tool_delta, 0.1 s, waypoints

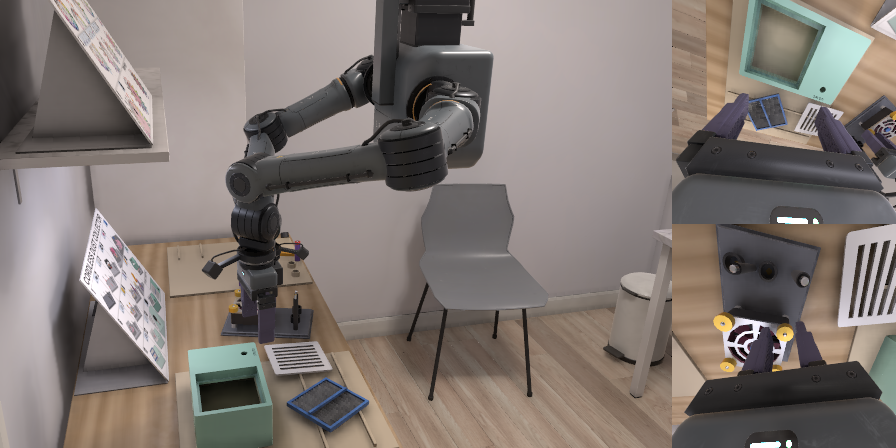R -150 753 1384, 0 100 1, 34 1 -94, 34. L -133 615 1055, 0 100 0, -41 0 91, 94. Base. Camera 1653, 1 36 93, 100 -2 0

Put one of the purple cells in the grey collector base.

R521458477500500487500 L500500500499500499500 B500500500
